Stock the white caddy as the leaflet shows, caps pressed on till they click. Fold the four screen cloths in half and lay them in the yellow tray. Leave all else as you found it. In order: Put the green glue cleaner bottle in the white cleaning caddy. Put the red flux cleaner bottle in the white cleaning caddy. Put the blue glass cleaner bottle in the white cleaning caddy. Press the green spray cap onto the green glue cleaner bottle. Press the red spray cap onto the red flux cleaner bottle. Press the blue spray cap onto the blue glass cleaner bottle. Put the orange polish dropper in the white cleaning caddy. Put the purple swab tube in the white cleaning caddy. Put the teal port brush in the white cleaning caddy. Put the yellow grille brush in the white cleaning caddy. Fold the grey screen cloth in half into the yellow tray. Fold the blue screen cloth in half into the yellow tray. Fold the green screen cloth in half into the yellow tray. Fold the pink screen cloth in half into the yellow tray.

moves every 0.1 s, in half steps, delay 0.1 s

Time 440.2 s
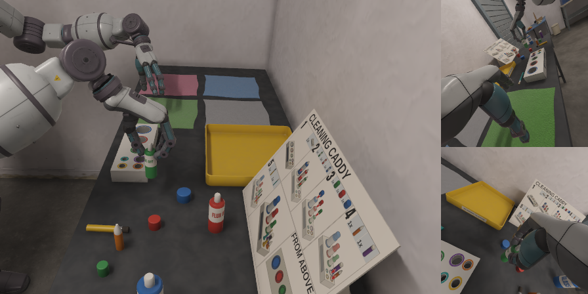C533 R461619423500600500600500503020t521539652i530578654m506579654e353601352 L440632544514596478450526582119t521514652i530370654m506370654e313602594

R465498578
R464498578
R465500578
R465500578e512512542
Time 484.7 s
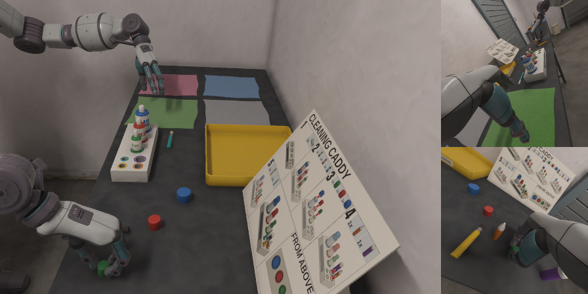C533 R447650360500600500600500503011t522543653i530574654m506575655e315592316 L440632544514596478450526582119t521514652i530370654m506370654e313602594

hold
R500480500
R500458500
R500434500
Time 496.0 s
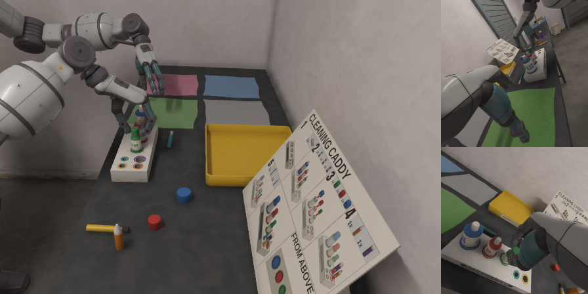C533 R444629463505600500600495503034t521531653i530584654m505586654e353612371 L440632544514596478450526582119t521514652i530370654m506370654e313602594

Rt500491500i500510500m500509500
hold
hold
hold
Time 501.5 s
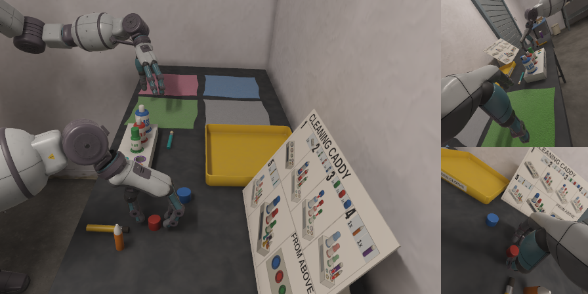C533 R467649394500600501600500503043t521527653i530590654m505591654e340602339 L440632544514596478450526582119t521514652i530370654m506370654e313602594

Rt500503500m500496500
Rt500503500i500497500m500496500
Rt500503500i500497500m500496500
Rt500503500i500497500m500496500
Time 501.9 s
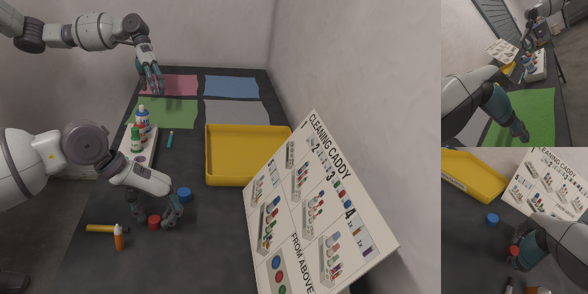C533 R467649394500600501600500503035t521530653i530586654m506585654e340602339 L440632544514596478450526582119t521514652i530370654m506370654e313602594

Rt500503500i500497500m500496500
Rt500503500i500497500m500496500
Rt500504500i500497500m500496500
Ri500497500m500496500
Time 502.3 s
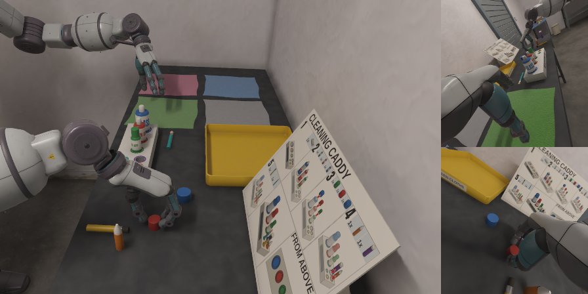C533 R467649394500600501600500503026t522534653i530582654m506580654e340602339 L440632544514596478450526582119t521514652i530370654m506370654e313602594

Rt500504500i500497500m500496500
Rt500499500i500496500m500501500
Rt500507498i500497499m500499499
Rt501516495i500492497m501496498
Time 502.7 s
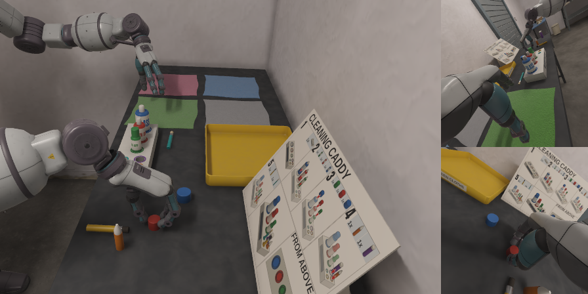C533 R467649394500600501600500503024t522535653i530579654m505579654e340602339 L440632544514596478450526582119t521514652i530370654m506370654e313602594

Rt501517495m501495498
Rt502514497
Ri499492498m500494498
hold
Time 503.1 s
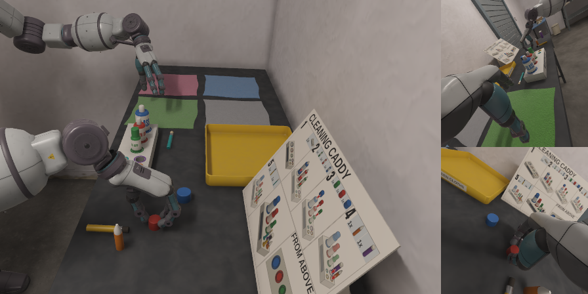C533 R467649394500600501600500503021t522538653i530579654m506579654e340602339 L440632544514596478450526582119t521514652i530370654m506370654e313602594

hold
hold
hold
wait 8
R499482503
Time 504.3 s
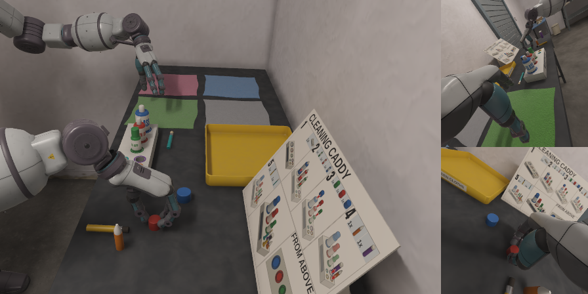C533 R467649394500600501600500503021t522538653i530580654m506578654e340602339 L440632544514596478450526582119t521514652i530370654m506370654e313602594

R498460507
R499438509498500501500t501515495i500491497
R498428513
R495428521t501516495i500490497
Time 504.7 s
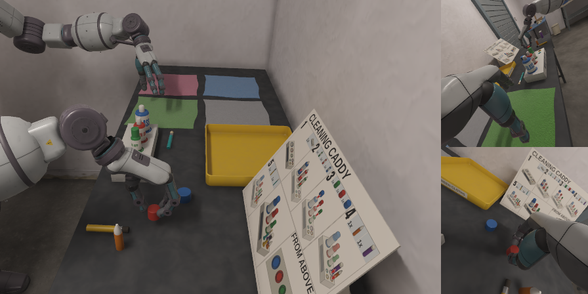C533 R467638396500600500600500503020t522538653i530579654m506578654e342600339 L440632544514596478450526582119t521514652i530370654m506370654e313602594

R490436533t501517495m500494498
R483452548t501519495i499488497m501493498
R480460560t502520494i499487496m501492497e520498516
R477466569t502520494
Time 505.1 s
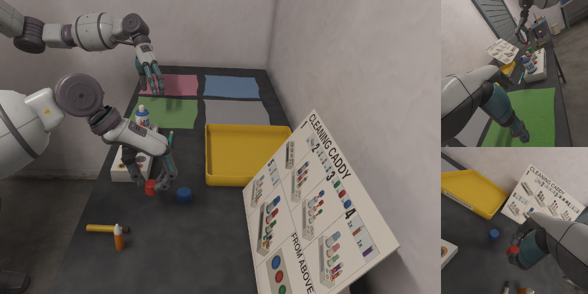C533 R465628404500600500600500503020t522538653i530579654m506578654e345599340 L440632544514596478450526582119t521514652i530370654m506370654e313602594

R474470572
R473474575
R475474574
R475472574
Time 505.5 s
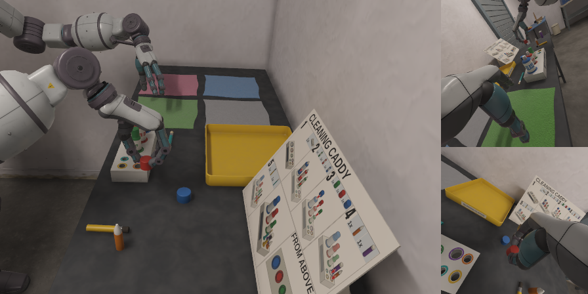C533 R459620421500600500600500503020t522538653i530579654m506578654e350601348 L440632544514596478450526582119t521514652i530370654m506370654e313602594

R473474575
R473474575
R475476574e527502541
R476476576e530502543
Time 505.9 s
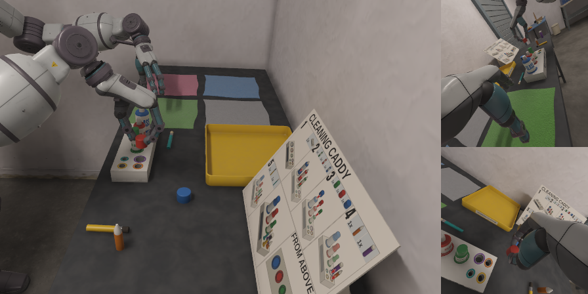C533 R453615437500600500600500503020t522538653i530579654m506578654e355603357 L440632544514596478450526582119t521514652i530370654m506370654e313602594

R476482578
R479490579
R481492581
R481496581
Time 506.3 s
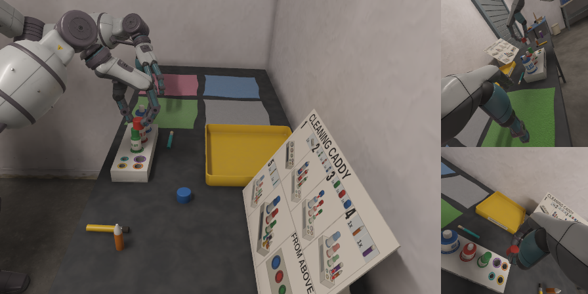C533 R449612451500600500600500503020t522538653i530579654m506578654e359604365 L440632544514596478450526582119t521514652i530370654m506370654e313602594

R479502581
R481500581e518504557
R481502579e517502555
R485506562
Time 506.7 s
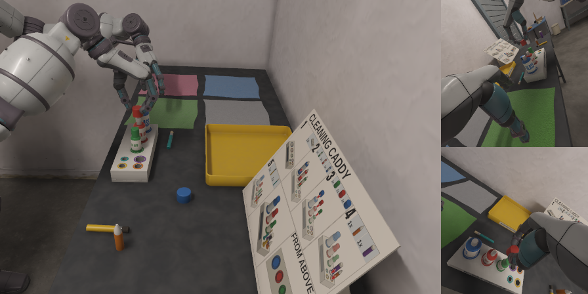C533 R445612469500600500600500503020t522538653i530579654m506578654e363606378 L440632544514596478450526582119t521514652i530370654m506370654e313602594

R490518544
R495524523
R498526507
R499516498
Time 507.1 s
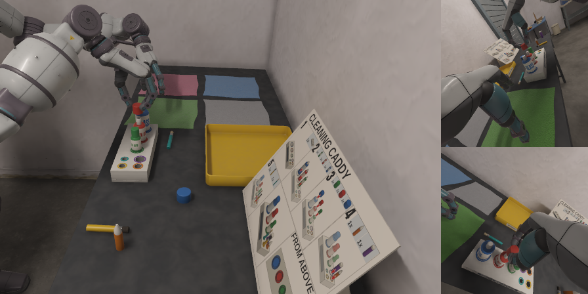C533 R443617477500600499600500503020t522538653i530579654m506578654e363607385 L440632544514596478450526582119t521514652i530370654m506370654e313602594

hold
R500500500
hold
hold
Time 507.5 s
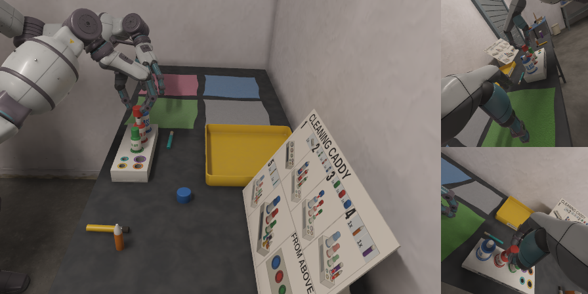C533 R443617477500600500600500503020t522538653i530579654m506578654e363608385 L440632544514596478450526582119t521514652i530370654m506370654e313602594

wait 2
R502502499
R502506499
R501508497
R501510497
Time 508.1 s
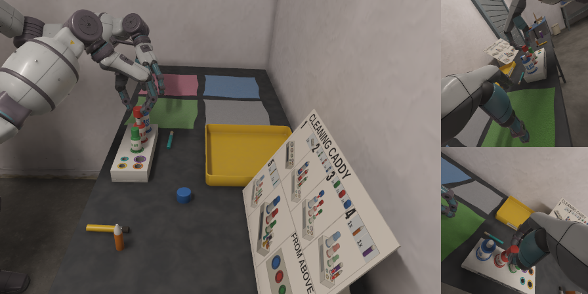C533 R443618476500600500600500503020t522538653i530579654m506578654e363608385 L440632544514596478450526582119t521514652i530370654m506370654e313602594

R500510500
R500510500
R500508500
R500510500
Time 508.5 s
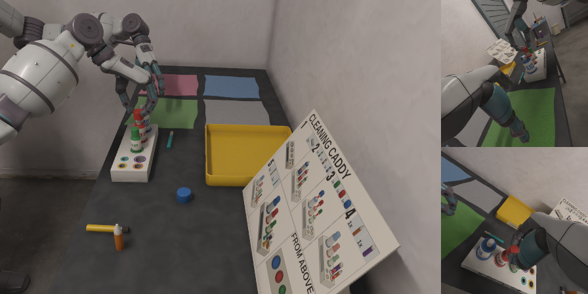C533 R443620476500600499600500503020t522538653i530579654m506578654e362609384 L440632544514596478450526582119t521514652i530370654m506370654e313602594

R500510500t503520494m500491497
R500510500
R500508500
R500508500
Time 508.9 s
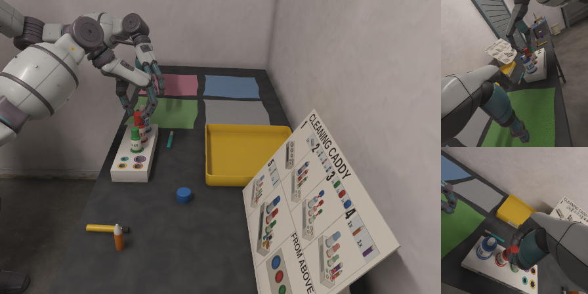C533 R443622476500600500600500503020t522538653i530579654m505577654e361609384 L440632544514596478450526582119t521514652i530370654m506370654e313602594

R500508500
R500510500
R500510500
R500508500
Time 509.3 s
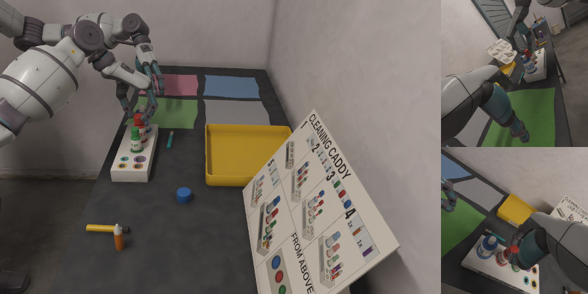C533 R443624476500600500600500503020t522538653i530579654m505577654e360610384 L440632544514596478450526582119t521514652i530370654m506370654e313602594

R500508500
R500512500
R500514500
R500500500
